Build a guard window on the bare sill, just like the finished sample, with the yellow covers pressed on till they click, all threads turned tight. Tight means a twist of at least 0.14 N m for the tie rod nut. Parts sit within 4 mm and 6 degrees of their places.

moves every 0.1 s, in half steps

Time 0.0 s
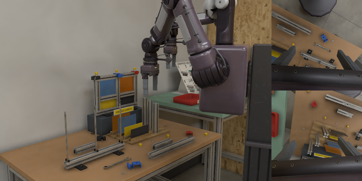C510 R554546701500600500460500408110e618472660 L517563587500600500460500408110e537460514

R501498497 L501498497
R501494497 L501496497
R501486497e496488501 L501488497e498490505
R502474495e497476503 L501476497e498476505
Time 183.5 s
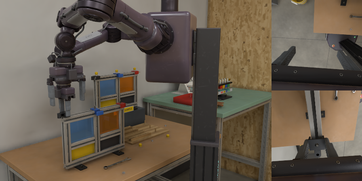C510 R419586573500600499572499430038e471492620 L439556507500600500572500569110e476474446

hold
R504526505
R501526504
hold
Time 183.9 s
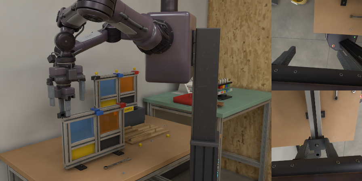C510 R419586573500600499572499430038e471492620 L439556507500600500572500569110e476474446

R501526502
R502526499
hold
R504526499
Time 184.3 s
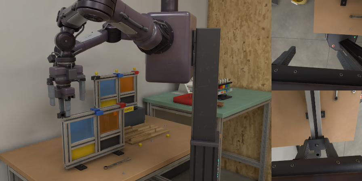C510 R419586573500600499572499430038e471492620 L439556507500600500572500569110e476474446

R506526500
R507526502
R508526504
R506526504
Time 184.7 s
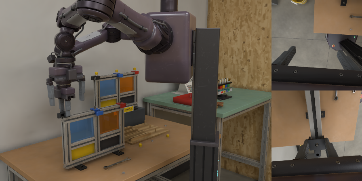C510 R419586573500600499572499430038e471492621 L439556507500600500572500569110e476474446

R506528504
R503512501
hold
hold
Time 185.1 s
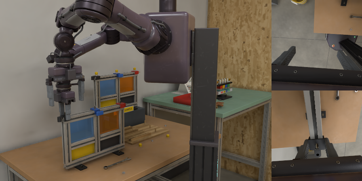C510 R419590573500600500572500430038e471494620 L439556506501600500572500569110e477475445

hold
hold
R503500501500500500515
hold
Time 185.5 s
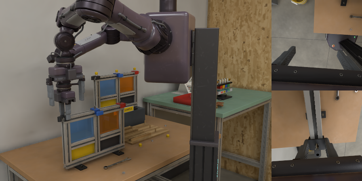C510 R419590573500600500572500430038e471494620 L439556507500600500572500569110e477474445

hold
hold
hold
hold
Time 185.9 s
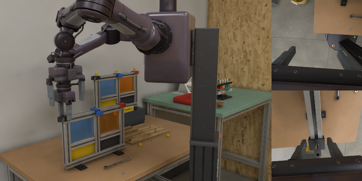C510 R419590573500600500572500430053e471494620 L439556507500600500572500569110e477474445

R503494501
R503474501
R505450502500498500479
R513422500500488500500e506448504
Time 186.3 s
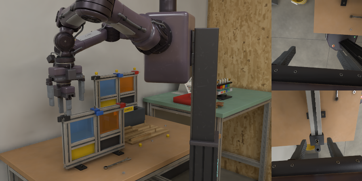C510 R419582573500600500573500432053e471491621 L439556507500600500572500569110e477474445

R528412496500474500500e513424506
R563462491500456500500e513446519
R597528485499442498500e507486527
R601570486499434498500e498526524
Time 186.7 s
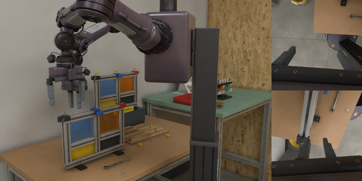C510 R434579570500600500593500463032e474480626 L439556507500600500572500569110e477474445

R591588487500432500500
R586592485500434500500
R585590483500434500500
R590590484500434500500
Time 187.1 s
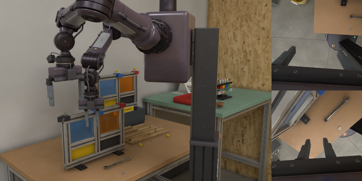C510 R453600567500600501599500514032e472488626 L439556507500600500572500569110e476474445

R590590486498434501500e493536467
R588590486498434501500e493556475
R585590488500434500500e499590492
R585590489500434500500e508610499
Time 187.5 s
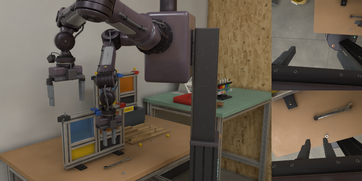C510 R472620563500600500579500561032e471502622 L439556507500600500572500569110e477474445

R585592488498434501500e515606495
R568588489498440501500e521594493
R552580490500448500500e528590495
R530564496501464502500e528572501
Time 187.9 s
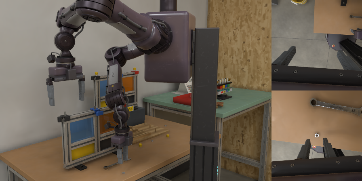C510 R485639561500600500546499589032e476524621 L439556507500600500572500569110e476474445

R511548500499482503500e521548505
R503524503498494501500e512526504
R501506504500498500500
hold
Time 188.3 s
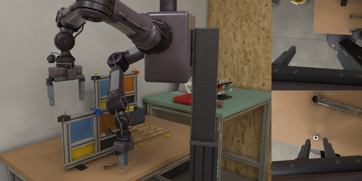C510 R486644561500600500541500591032e479531621 L439556507500600500572500569110e476474446

R502498499
hold
hold
R500516500e509518501
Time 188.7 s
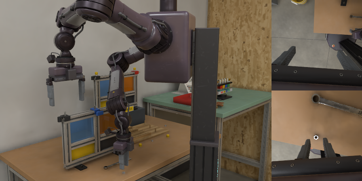C510 R486644561500600500541500591032e479531621 L439556507500600500572500569110e476474445

R499530498e518534502
R500532500e516530499
R501524502
R503512501
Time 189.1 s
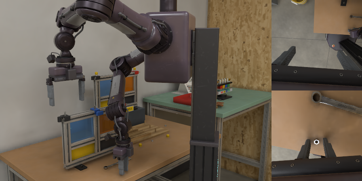C510 R485651561500600500542500591032e482537621 L439556507500600500572500569110e476474445

hold
hold
R501500502500500500468
hold
hold
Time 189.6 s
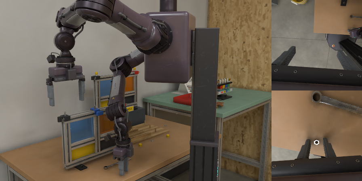C510 R485651561500600500542500591032e482537621 L439556507500600500572500569110e476474445

hold
hold
hold
hold
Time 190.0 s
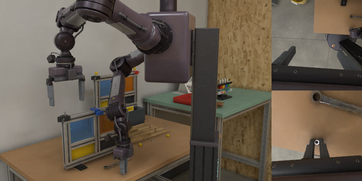C510 R485651561500600500542500591012e482537621 L439556507500600500572500569110e476474445

hold
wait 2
R501478502500492500500
R496454501500480500500
R479432505500458500500
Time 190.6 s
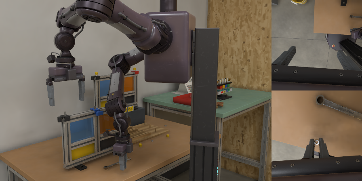C510 R485646561500600500535500594012e480534622 L439556507500600500572500569110e476474445

R459416510500436500500
R441412514500424500500
R429414516499418498500
R424412518499416498500e478396503
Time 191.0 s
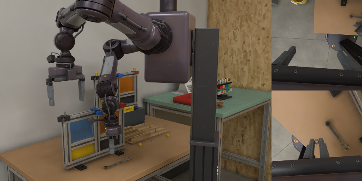C510 R470625564500600500472500596012e473515624 L439556507500600500572500569110e476474446

R424412518498418501500
R426414517498418501500
R426414517500418500500
R424414518500418500500
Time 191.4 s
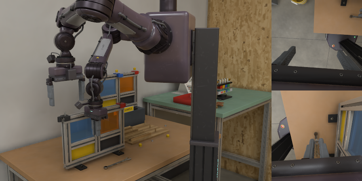C510 R452606568500600500420500560012e471493624 L439556507500600500572500569110e476474445

R422414519500416500500
R424414518498416501500
R426414519498418501500
R428414519500418500500
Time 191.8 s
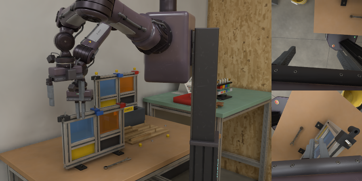C510 R435587572500600500400500501012e474476622 L439556507500600500572500569110e476474445

R432420517500422500500e512460479
R438450515498436501500e501494485
R446484515500450500500e492520482
R458502513501464502500e488530483
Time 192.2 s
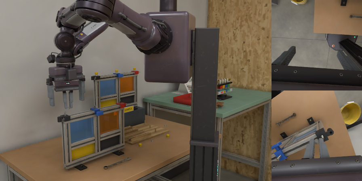C510 R421578574501600500410501457012e475472618 L439556507500600500572500569110e477474445

R469506509501474502500e492522484
R485504505501486502500
hold
hold
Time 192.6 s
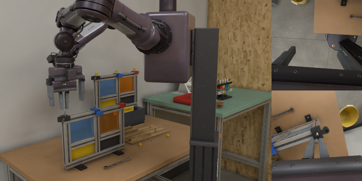C510 R418579575500600500414500449012e474475616 L439556507500600500572500569110e477474445

hold
R505500496
R506502492
R507504491
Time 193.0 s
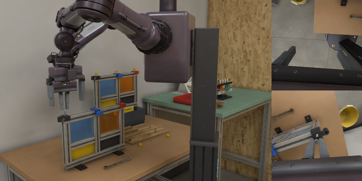C510 R418579574500600500414500449012e474475616 L439556507500600500572500569110e477474445

R506504494
R505504496
R504506499
R504508501
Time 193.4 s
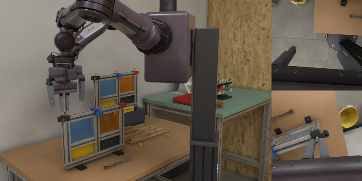C510 R419581573500600500414500449012e474476615 L439556507500600500572500569110e477474445

R503510503
hold
hold
hold
R503502501
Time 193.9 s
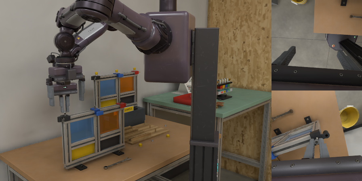C510 R419582573500600500414500449012e473477615 L439556507500600500572500569110e477474445

R503508501e496518501
R504510501e495522504
R504510501e496518499
R503506503e497512499
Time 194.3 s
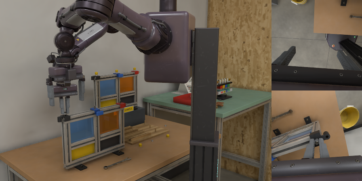C510 R419584573500600500414500449012e473480616 L439556507500600500572500569110e477474445

R503504503500508500500
R503504503500548500500
R503504503500592500500
R503504503500612500500
